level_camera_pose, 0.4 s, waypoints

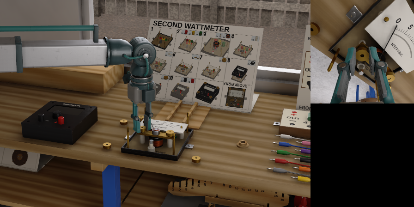R -35 638 1393, 0 100 0, 85 0 52, 22. Base. Camera 702, 0 38 93, 100 -1 0
R491660598500600500585500552022 B500500500

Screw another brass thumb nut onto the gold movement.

R491660598500600501584500445013
